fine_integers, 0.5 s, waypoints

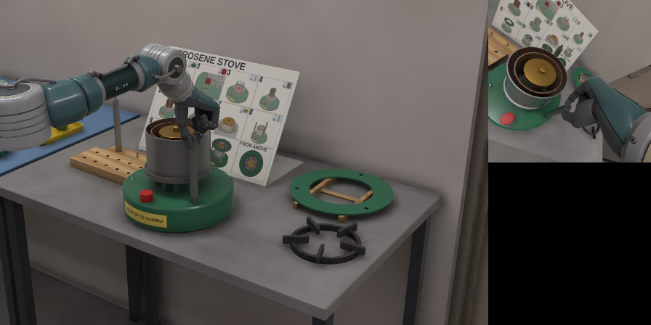R 441 -533 215, -1 -1 -100, 100 -2 -1, 5, tips 15 33 125, 17 60 126, 7 45 69, -10 41 62, -21 40 56. Base. Camera -745 -1508 840, 75 53 -40, 58 -81 1
44060,-53348,21461,22424,21975,-162,482,1462,3259,12452,1674,5992,12585,666,4489,6942,-970,4143,6231,-2123,4029,5634,0,0,0

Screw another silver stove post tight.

44034,-53307,21435,22434,21978,-176,1084,870,2909,12412,2219,6351,12554,664,4484,6902,-974,4139,6194,-2158,4032,5596,-4,-1,0
